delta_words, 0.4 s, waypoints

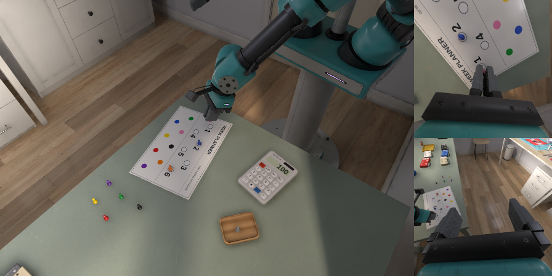R -86 414 884, -77 34 -54, -62 -20 76, 94. L -12 655 602, -32 94 -13, -37 0 93, 6. Camera 710, -3 79 62, 100 4 0

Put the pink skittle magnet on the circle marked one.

L down 20 tipaway 0 open 1
